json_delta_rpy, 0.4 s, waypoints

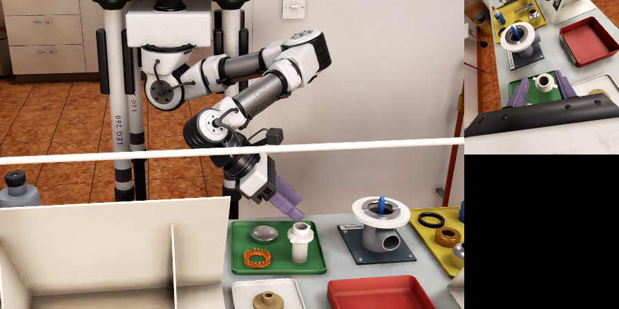R 677 262 121, 5 74 -67, 100 -7 0, 52. Camera 1633 124 663, -91 2 -41, 2 100 0

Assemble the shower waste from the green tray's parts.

{"arm": {"position": {"x": 1.6, "y": 10.5, "z": -40.0}, "rotation": {"roll": -0.7, "pitch": -0.2, "yaw": 0.2}}}
